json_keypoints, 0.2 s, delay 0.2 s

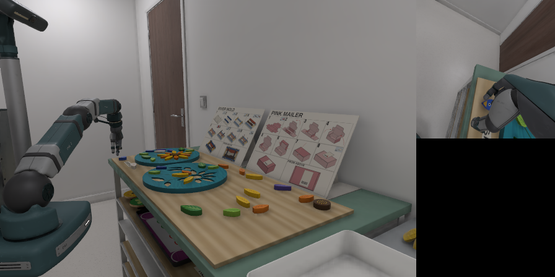R 64 673 61, 0 -41 -91, 0 91 -41, 30, tips 15 16 125, 15 78 125, 6 43 74. Base. Camera 551 -696 362, -1 98 -17, 100 0 -3
{"arm": {"points": [63.7, 721.3, 170.4, 64.1, 649.9, 70.8, 64.3, 695.3, 50.6], "thumb": [15.2, 15.8, 124.7], "index": [15.2, 77.5, 125.5], "middle": [6.2, 43.5, 73.9]}, "base": [0.0, 0.0, 0.000]}

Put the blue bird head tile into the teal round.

{"arm": {"points": [69.5, 716.8, 151.7, 69.2, 645.3, 52.2, 69.9, 690.6, 32.0], "thumb": [15.3, 15.6, 124.7], "index": [15.2, 77.9, 125.5], "middle": [6.2, 44.2, 74.5]}, "base": [0.0, 0.0, -0.001]}
